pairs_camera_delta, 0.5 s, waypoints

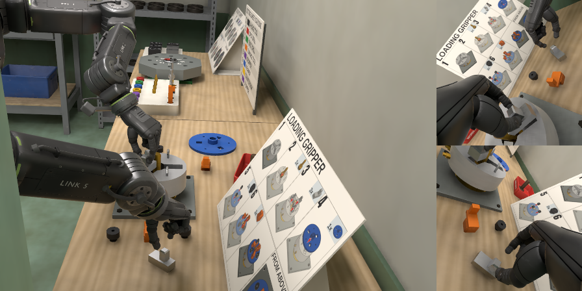R -103 178 821, -7 90 43, 58 -32 75, 15, tips 12 20 104, 13 58 105, 5 37 62, -8 34 56, -18 33 50. L -166 29 980, -1 88 47, -92 -20 35, 3, tips 14 -28 104, 14 -50 105, 6 -38 53, -8 -36 47, -18 -35 43. Base. Camera 1447, 7 -90 -43

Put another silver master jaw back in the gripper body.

R: position x=-1 y=-1 z=+2 grip=-1 thumb thumb_x=+0 thumb_y=-1 thumb_z=+0 index index_x=+0 index_y=+0 index_z=+0 middle middle_x=+0 middle_y=-1 middle_z=-1 ring ring_x=+0 ring_y=+0 ring_z=+0 little little_x=+0 little_y=+0 little_z=+0 | L: position x=-1 y=-1 z=+2 grip=-3 thumb thumb_x=+1 thumb_y=-10 thumb_z=-3 index index_x=+1 index_y=+10 index_z=-3 middle middle_x=+0 middle_y=+0 middle_z=+0 ring ring_x=+0 ring_y=+1 ring_z=+0 little little_x=+0 little_y=+0 little_z=+0 | base forward=+0 left=+0 turn_left=+0.0
